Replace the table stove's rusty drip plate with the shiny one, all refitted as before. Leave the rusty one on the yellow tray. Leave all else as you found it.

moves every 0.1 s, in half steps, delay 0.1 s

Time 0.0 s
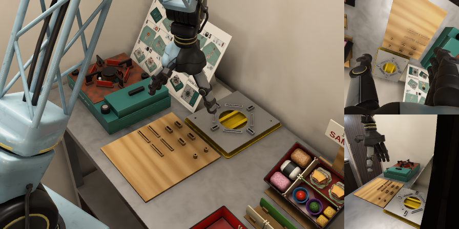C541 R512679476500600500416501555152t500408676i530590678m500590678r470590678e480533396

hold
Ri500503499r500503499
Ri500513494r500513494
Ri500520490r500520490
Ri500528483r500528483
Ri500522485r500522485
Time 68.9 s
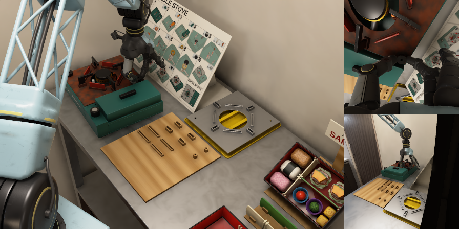C541 R474713543501600499556500583022t500476676i530601674m500521678r470605672e451570456

Ri500497502
hold
Rt500505498i500499500m500492497r500502499
R500498498500494500500t500501500i500500499m500498500r500501500
R500502498500502500500t500499500i500501499m500501500
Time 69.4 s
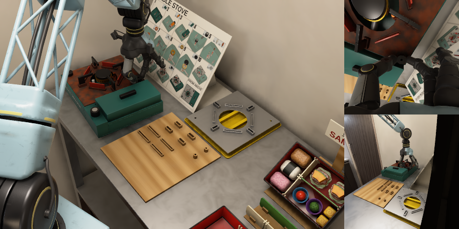C541 R474713543501600499556500583022t500476676i530595676m500521678r470605672e451570456

R500502500500542500500r500499500
R500502500500582500500t500499500m500501500
R500500500500598500500t500499500
R500498500500596498500t500501500i500525484m500499500r500515490
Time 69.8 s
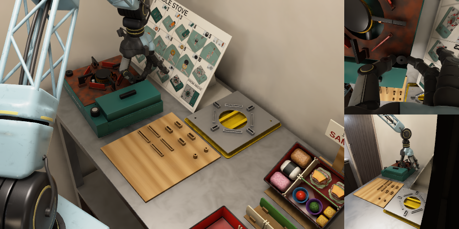C541 R474713543501600499584500555026t500474676i530596675m500523678r470600675e447571457

R500500500500570498500t500504499i500526484m500493498r500524483
R500500500500532500500t500508498i500515491m500489497r500518487
R502500498500478500500t500509497i500494504m500487495r500504497
R500500498500430500500i500492506m500488496r500495504
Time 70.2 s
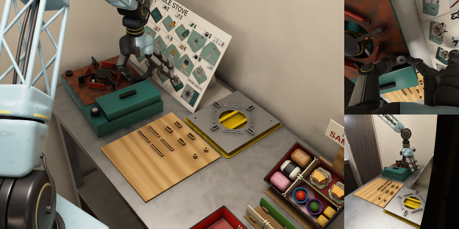C541 R474713543501600499598499518022t500475676i530618662m500521678r470618663e441572459

R500500498500406500500t500509497i500492505m500488496r500494505
R500500498500400502500i500492505r500495504
R500498498500418502500i500492505r500496503
R500496498500458500500i500492505r500497502
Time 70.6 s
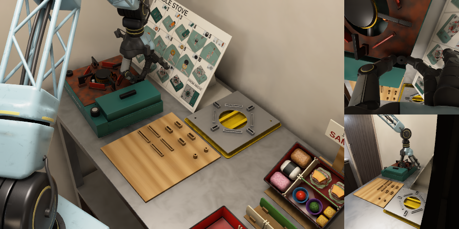C541 R474713543501600499565500576021t500476675i530607670m500521678r470611668e449571457

R500494498i500492504
Ri500493503
Ri500494503m500487495r500499500
hold
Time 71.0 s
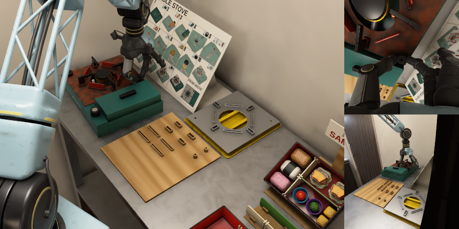C541 R474713543502600499556500583022t500476675i530598675m500521678r470608670e451570456

Rr500497502
R502496500500498502500t500504499m500493498r500499501
R502500500498492502500t500501500i500501499m500499500r500501500
R500502498500510500500t500499500m500501500
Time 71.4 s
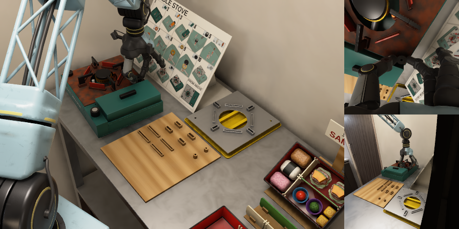C541 R474713543501600499554501584023t500476676i530595676m500521678r470607671e452571456

R500500498500552498500
R500500500500586498500t500499500m500501500
R500502502500598500500m500501500
R500500500500592500500t500501499i500528482m500498499r500517486
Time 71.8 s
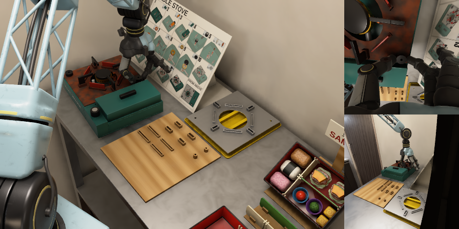C541 R474713543501600499586500552026t500474676i530596675m500523678r470608670e447571457

R500498498500562498500t500505499i500525484m500492498r500515488
R500500500t500509497i500512493m500488496r500508494
R500502500500468500500t500509497i500492505m500487496r500493505
R500500500500422502500i500492506r500492506
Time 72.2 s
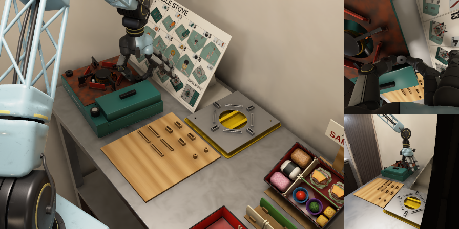C541 R474713543501600498598499520022t500476675i530618663m500521677r470621661e441572459

R500500500500404502500i500492505r500492506
R500500500500402502500t500508498i500492505r500492505
R500498500500426500500i500492505r500492505
R502494498500468500500i500492505r500492505
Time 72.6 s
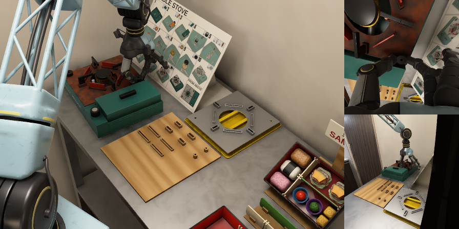C541 R474713543501600499563500578021t500476675i530606670m500521677r470609669e450571457

R500494500500494500500i500491504r500492505
hold
hold
Ri500498501
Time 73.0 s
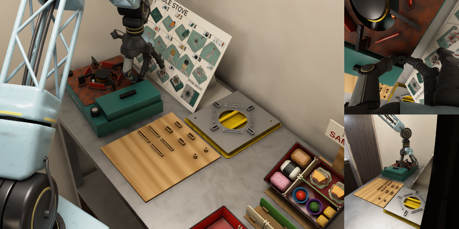C541 R474712543501600499556500583021t500476675i530596675m500521678r470601674e451570456

hold
R500492498
R500482498
R500468498
R500460498
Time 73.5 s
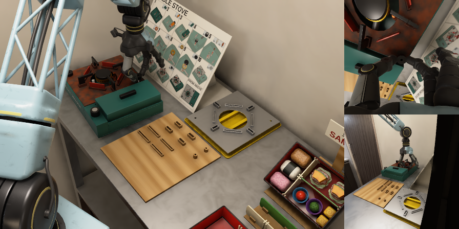C541 R474709543501600499557500582021t500476675i530595676m500521678r470600675e451569455

R505458493500490500500
R511462481500476500500
R516476470498460502500
R519488466498448502500
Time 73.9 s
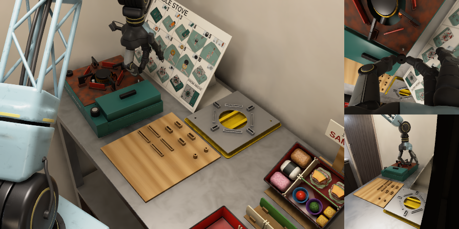C541 R475701540502600499546500589021t500476675i530595676m500521678r470600675e452564451

R521498463500440502500
R523498461500438500500
R524498459498440500500
R522500459498442502500
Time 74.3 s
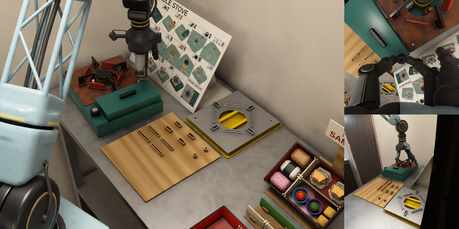C541 R480700531502600499503501600021t500476675i530595676m500521678r470600675e460559445

R519504466500450502500
R513512476500464500500
R506522487498480500500
R503530496
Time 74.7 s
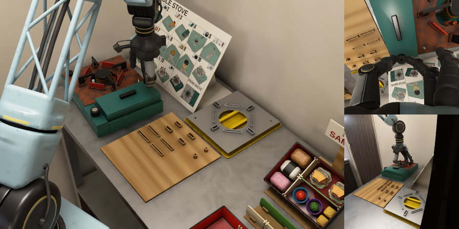C541 R483702525501600499470502595021t500476675i530595676m500521678r470600675e467556440

R502528498
R500520500
R498510500
R500504500
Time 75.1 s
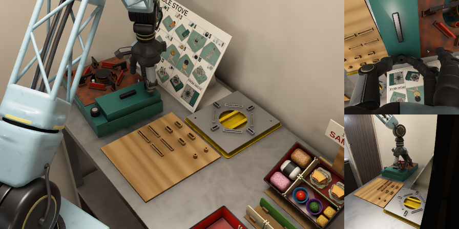C541 R483707525501600498469502595021t500476675i530595676m500521678r470600675e468559442

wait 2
Rt500507498
Rt500503499m500494498
Rt500499500m500500501
Rm500501500
hold
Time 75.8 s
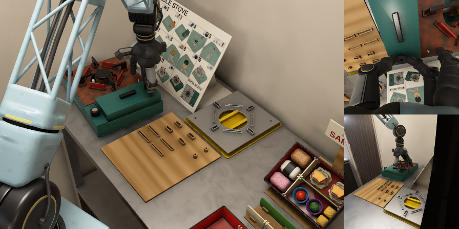C541 R483708525501600498469502595023t500476676i530595676m500522678r470600675e468560443

Rt500499500m500501499
Rt500498500
Rt500494500i500504498m500505500r500503498
Ri500515492m500505500r500514491
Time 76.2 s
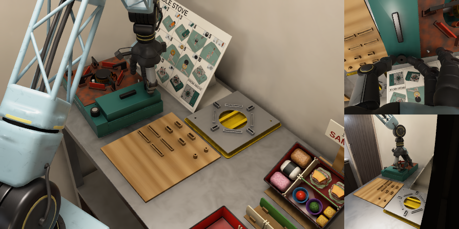C541 R483708525501600498469502595026t500474676i530595676m500523678r470600675e468560443

Rt500497500i500520489r500515491
Rt500499500i500519488r500515489
R500494500i500514489r500512490
R500484500i500510492r500510492
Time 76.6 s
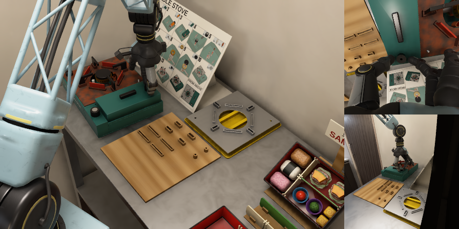C541 R483708525501600498469502595035t500470676i530614666m500528678r470614666e468560443

R500474500
R500468500i500504497r500504497
R490472503502492500500
R471484508502480500500
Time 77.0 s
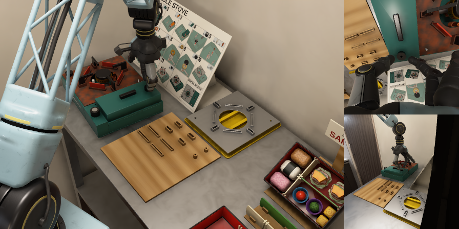C541 R483703525501600498469502595035t500470676i530624658m500528678r470625657e467557441

R447494517502464500500
R424500526502448500500
R411500530502438500500
R405500530504434503500
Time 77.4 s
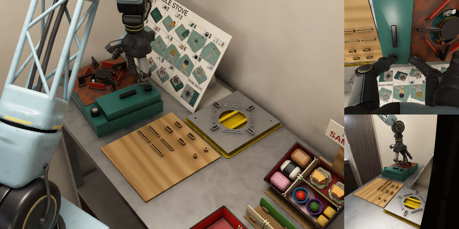C541 R473701529501600500445500584035t500470676i530624657m500528678r470625657e465556441

R405500532504432503500
R405500532504434503500
R403500531504434503500
R403500529504434501500
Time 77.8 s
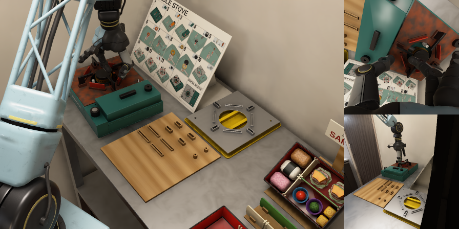C541 R449701537499600503409498541035t500470676i530624657m500528678r470625657e462560446

R405498532504434501500
R405500532504434503500
R405502532504434503500
R407500532504434503500
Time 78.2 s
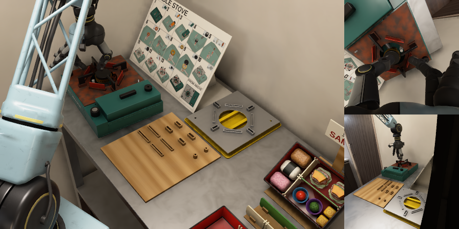C541 R431701543497600504400497497035t500470676i530624657m500528678r470625657e460565450

R413498529504440503500
R426500524504450503500
R451508516502466502500
R481520507
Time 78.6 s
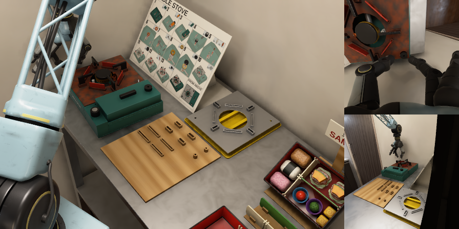C541 R411701550494600503413497450035t500470676i530624657m500528678r470625657e457574458

R500524502502498500500
R502520498
R498512498
hold
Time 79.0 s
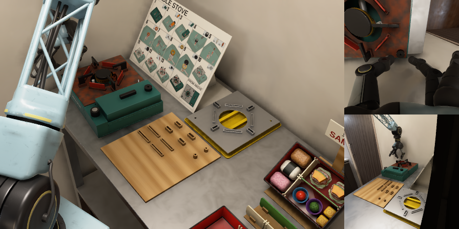C541 R410705550494600504415497448035t500470676i530624657m500528678r470625657e456576459

hold
hold
R502516502
R503532506500500502500
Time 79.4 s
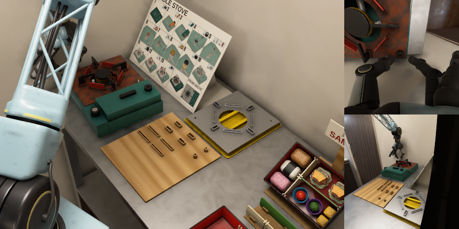C541 R409706550494600504415497448035t500470676i530624657m500528678r470625657e456576459

R503536506
R502528502
R500512500
R500504500
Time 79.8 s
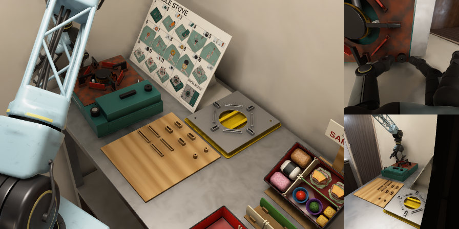C541 R410712551493600504415496448035t500470676i530624657m500528678r470625657e457580461

R500500500
Rt500503500m500497500
Rt500505500m500496500
Rm500496500
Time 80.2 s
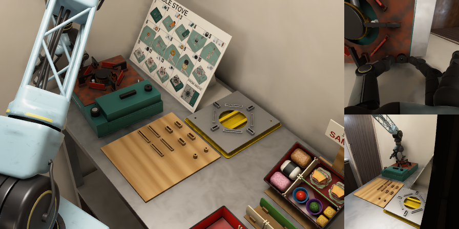C541 R410713551493600504415496448033t500471676i530624657m500527678r470625657e457581462

Rt500504500m500496500
Rt500501500m500499500
Rt500503499i500498502m500495499r500498501
Rt500506498i500493506m500490497r500494505
Rt500508498m500487496r500493506
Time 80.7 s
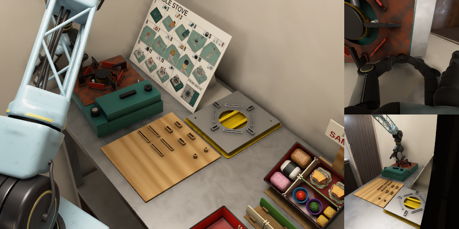C541 R410713551493600504415496448025t500475676i530624658m500523678r470623658e457581462

Ri500492506r500492506
Rt500508498i500492506m500488496r500492506
Ri500492506r500492506
Ri500492505r500492505
